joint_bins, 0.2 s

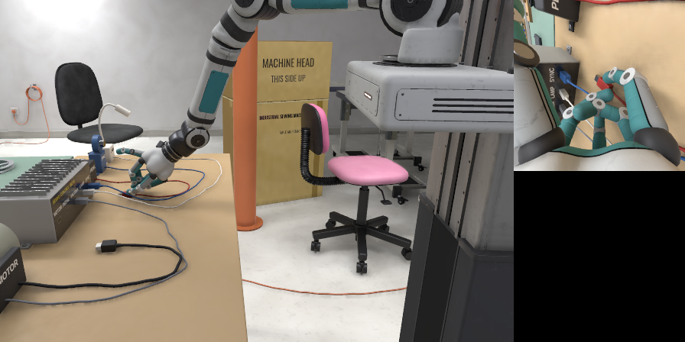R joints 33 79 74 -59 -32 -114, 729 -305 32, 77 4 -64, -55 56 -62, 92, tips 0 -119 127, 21 -7 147, -13 -17 93, -13 18 147, 12 4 124. Torso joints 863. Camera 310 774 452, 5 -95 -32, -100 -5 1

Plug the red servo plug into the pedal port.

125 132 124 134 130 125 148 128 128 128 128 128 128 128 128 128 128 128 128 128 128 128 128
